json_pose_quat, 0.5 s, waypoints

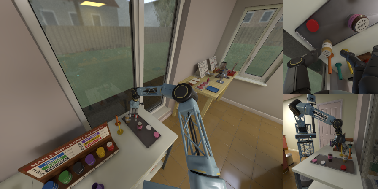R 741 450 163, -10 21 -97, -96 -27 4, 60, tips 0 -42 176, 30 125 157, 0 41 178, -30 124 157. Base. Camera 27 218 928, 81 14 -57, 17 -99 0
{"arm": {"position": [0.741, 0.450, 0.163], "rotation": [0.053, -0.789, 0.604, 0.102], "gripper": 0.060, "thumb": [0.000, -0.042, 0.176], "index": [0.030, 0.125, 0.157], "middle": [0.000, 0.041, 0.178], "ring": [-0.030, 0.124, 0.157]}, "base": [0.000, 0.000, 0.000]}

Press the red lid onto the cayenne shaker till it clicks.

{"arm": {"position": [0.829, 0.430, 0.091], "rotation": [0.054, -0.800, 0.589, 0.102], "gripper": 0.059}}
